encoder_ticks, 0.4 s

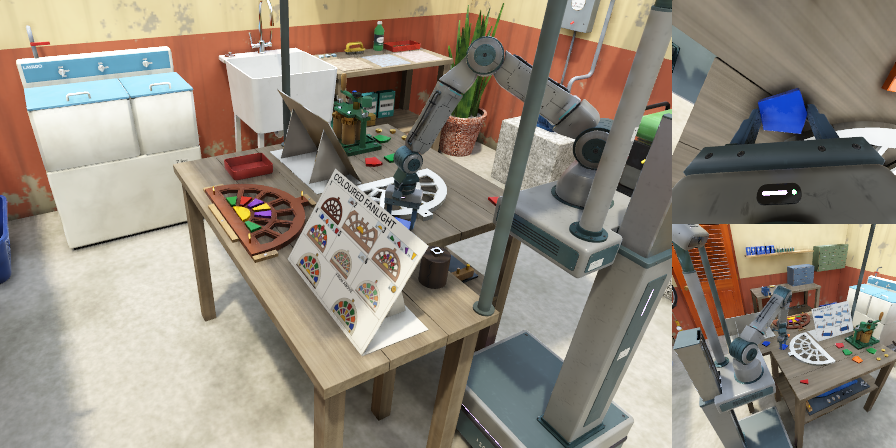R joints -29 57 22 103 -43 28 -52, 409 359 23, 1 0 -100, 73 69 1, 66. Torso joints 615. Base. Camera -685 1229 870, 74 -42 -53, -48 -87 3
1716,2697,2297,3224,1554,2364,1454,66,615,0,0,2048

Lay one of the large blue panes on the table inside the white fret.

1712,2708,2292,3218,1550,2358,1456,55,615,0,0,2048
